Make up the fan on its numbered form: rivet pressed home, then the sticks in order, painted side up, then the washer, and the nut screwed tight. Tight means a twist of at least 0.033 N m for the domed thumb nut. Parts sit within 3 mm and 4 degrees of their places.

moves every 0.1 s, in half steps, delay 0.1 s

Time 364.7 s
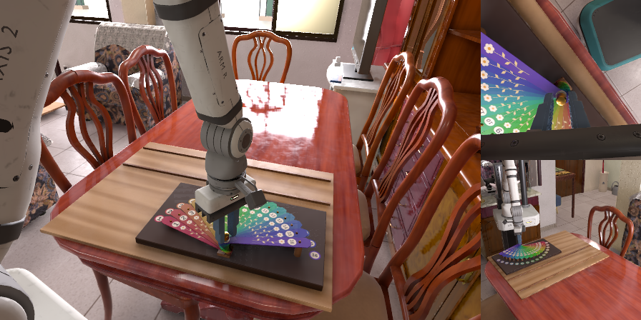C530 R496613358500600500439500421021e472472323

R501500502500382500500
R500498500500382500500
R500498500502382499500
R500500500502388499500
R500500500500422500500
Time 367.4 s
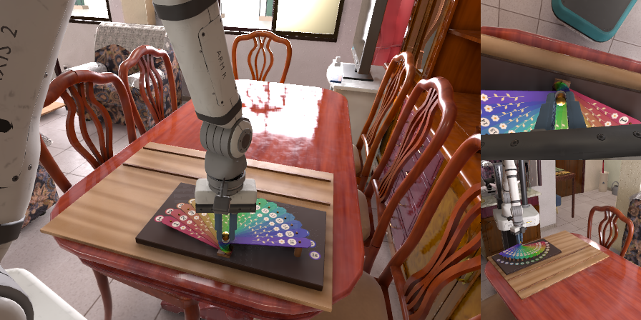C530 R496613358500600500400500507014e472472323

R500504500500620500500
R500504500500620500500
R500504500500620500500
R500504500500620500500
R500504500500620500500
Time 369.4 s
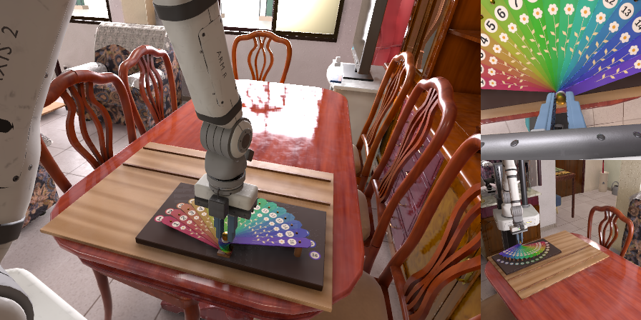C530 R496613358500600500593500464018e472472323

hold
R499500498500492500500
R499498498500452500500
R500498500500408500500
R500500500500386500500
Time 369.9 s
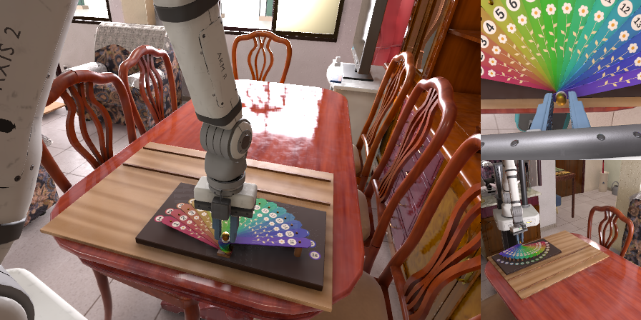C530 R496614358500600500599500488021e472472324

R500500500500382500500
R500500500500382500500
R500498500500382500500
R500500500500382500500
R500500500500382500500
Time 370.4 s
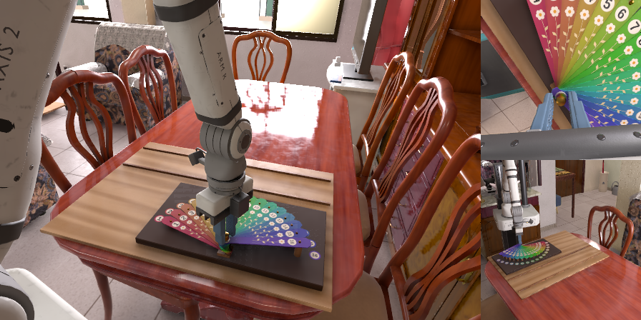C530 R496614358500600500547500588021e472472324

R500500500500382500500
R500498500500382500500
R500498500500382500500
R500500500500382500500
R500500500500382500500
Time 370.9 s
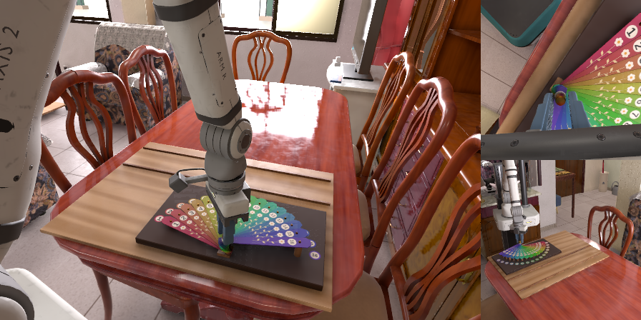C530 R496614358500600501452500588021e472472323

R500500500500382500500
R500498500500382500500
R500498500500382500500
R500500500499380498500
R500500497499380498500
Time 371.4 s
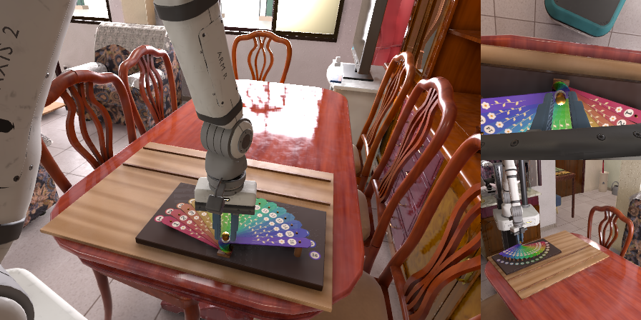C530 R496613358500600500400500497021e472472323

R499500498500382500500
R500498500500384500500
R500498500500382500500
R500500500500382500500
R500500500500382500500
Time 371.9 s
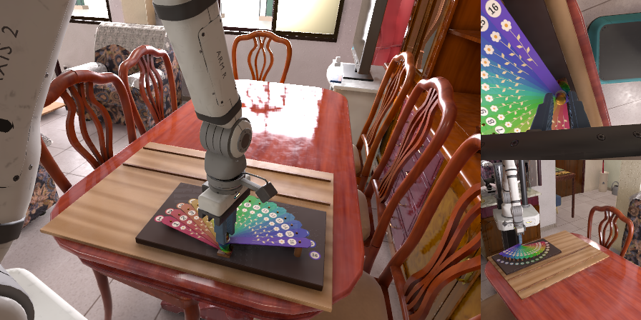C530 R496613358500600500468500405021e472472323

R500500500500382500500
R500498500500382500500
R500498500500388500500
R500500500500422500500
R500500500500460500497
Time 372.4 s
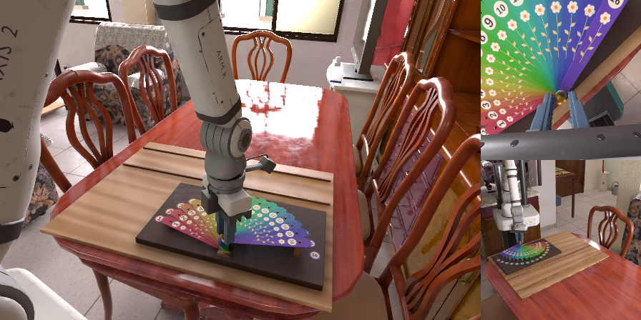C530 R496613358500600500561500420021e472472323

R500500500500484500496
hold
R500500500500500500497
hold
R500500500500500500497
